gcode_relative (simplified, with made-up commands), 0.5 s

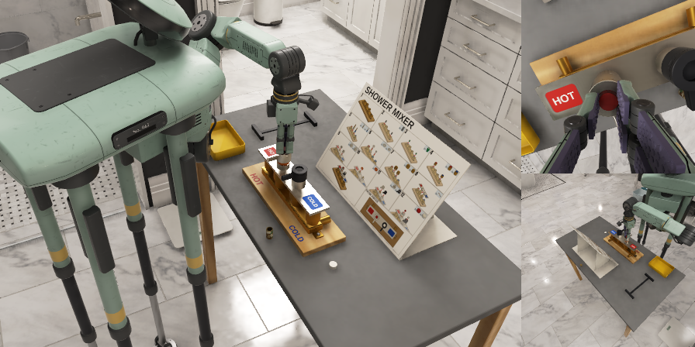R 428 -155 181, 0 0 -100, -65 -76 0, 17. Base. Camera -420 -903 1022, 55 54 -64, 70 -71 0

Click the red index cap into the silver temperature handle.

G91 G1 X-0.6 Y0.7 Z1.1 A0.0 B0.0 C0.0 S28.6
